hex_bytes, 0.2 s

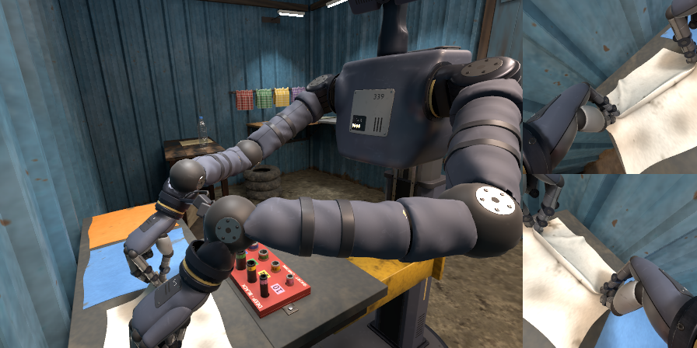R -239 358 474, -2 100 -2, -78 -3 -63, 0, tips 15 29 124, 24 43 123, 7 43 124, -10 43 56, -22 42 51. L -152 358 310, -2 100 5, 93 0 35, 0, tips 12 -44 124, 25 -49 125, 6 -57 125, -10 -43 56, -22 -42 51. Base. Camera 1207, -2 29 96, 100 5 0

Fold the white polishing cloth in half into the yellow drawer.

7F9810766800800800FFD80080080080080080080080080080080080080080080080F80B76F800800800FFF800800800800800800800800800800800800800800800800800800
